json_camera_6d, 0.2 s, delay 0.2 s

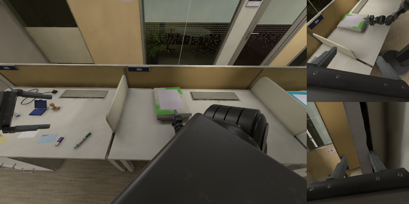R 174 100 832, -5 -57 82, 1 82 57, 59. L -398 33 381, 64 10 76, 31 88 -37, 110. Camera 760, 0 -69 -73
{"right": {"position": [0.174, 0.100, 0.832], "rotation": [0.999, -0.037, 0.039, 0.009, 0.824, 0.567], "gripper": 0.059}, "left": {"position": [-0.398, 0.033, 0.381], "rotation": [0.702, -0.471, -0.534, 0.306, 0.877, -0.371], "gripper": 0.110}}

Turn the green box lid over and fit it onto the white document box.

{"right": {"position": [0.173, 0.120, 0.856], "rotation": [0.998, -0.042, 0.039, 0.022, 0.903, 0.428], "gripper": 0.059}, "left": {"position": [-0.398, 0.033, 0.381], "rotation": [0.702, -0.471, -0.534, 0.306, 0.877, -0.371], "gripper": 0.110}}
